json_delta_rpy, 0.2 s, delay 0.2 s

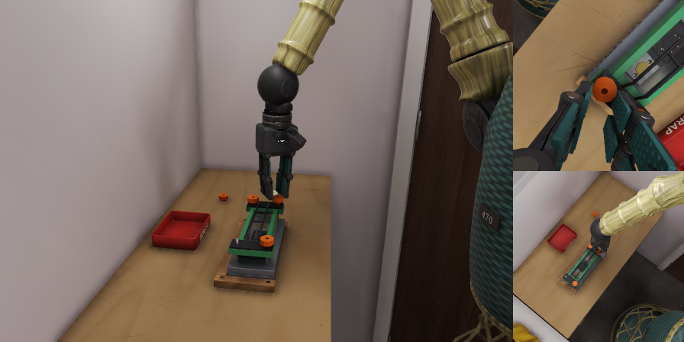R 538 -274 988, 1 0 -100, 96 29 1, 25. Camera 631 663 1364, -5 -94 -34, -100 5 1

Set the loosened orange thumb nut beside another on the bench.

{"arm": {"position": {"x": -0.1, "y": 0.3, "z": 3.1}, "grip": 0.20}}
